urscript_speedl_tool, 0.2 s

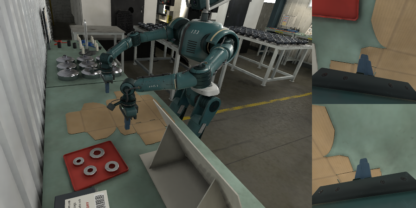R -259 565 1124, -1 100 -1, -42 0 91, 0. L -87 563 761, -1 100 -1, -43 0 90, 0. Base. Camera 1454, 4 49 87, 100 -9 0

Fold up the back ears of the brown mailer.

speedl(in_tool([-0.051, -0.119, 0.027, 0.00, 0.00, 0.00]), a=5) # right
rq_move(255) # right
speedl(in_tool([-0.058, -0.118, 0.031, 0.00, 0.00, 0.00]), a=5) # left
rq_move(255) # left
set_base([0.000, 0.000, 0.00])
